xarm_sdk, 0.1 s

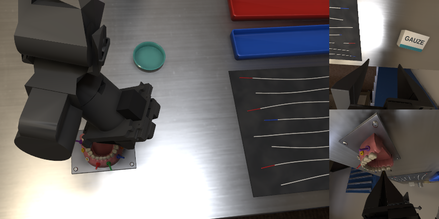R 423 -288 42, 24 60 -76, -97 23 -12, 1. L 399 296 114, -2 2 -100, 1 100 2, 75. Camera 566 -287 564, -36 10 -93, 1 99 11
right.set_servo_cartesian([423.4, -288.0, 42.4, -171.3, 39.4, -98.1])
right.set_gripper_position(15)
left.set_servo_cartesian([399.3, 296.3, 114.5, 178.8, -1.4, 179.5])
left.set_gripper_position(850)

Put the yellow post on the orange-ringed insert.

right.set_servo_cartesian([423.2, -288.8, 41.9, -171.2, 39.3, -97.8])
right.set_gripper_position(0)
left.set_servo_cartesian([399.4, 296.1, 114.5, 178.8, -1.4, 179.5])
